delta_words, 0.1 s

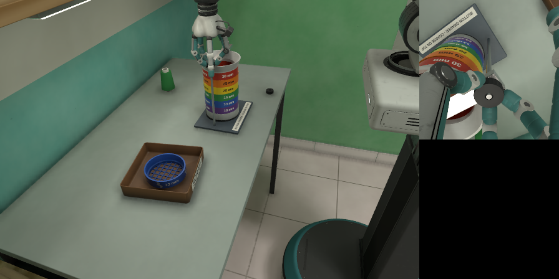R -21 399 934, 0 100 0, -96 0 29, 26, tips 0 -21 145, 90 -29 145, 13 16 146, -12 18 146, -92 -30 144. Camera 671, -4 61 79, 100 6 0

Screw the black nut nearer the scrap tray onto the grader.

R right 1 cw 25 close 15t500507497i500500500m495494497r504493496l503501501
